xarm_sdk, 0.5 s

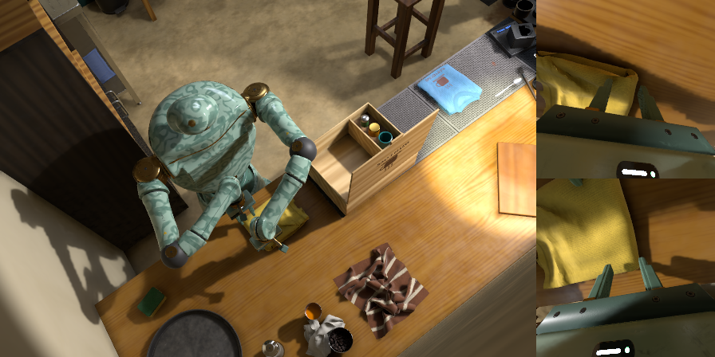R 363 -48 58, 18 0 -98, 0 -100 0, 46. L 497 -42 57, -11 0 -99, 1 -100 0, 46. Base. Camera 1054 -155 1650, -43 15 -89, 58 80 -15
right.set_servo_cartesian([363.1, -48.2, 57.8, -179.9, -10.4, 0.0])
right.set_gripper_position(353)
left.set_servo_cartesian([496.6, -42.4, 57.0, 179.9, 6.0, 0.4])
left.set_gripper_position(355)
base.move(0.0, 0.0, 0.0)

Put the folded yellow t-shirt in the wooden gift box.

right.set_servo_cartesian([363.1, -45.9, 32.0, -179.8, -10.2, 0.2])
left.set_servo_cartesian([495.0, -40.2, 30.7, 180.0, 5.6, 0.0])
base.move(-0.1, -0.2, 0.0)
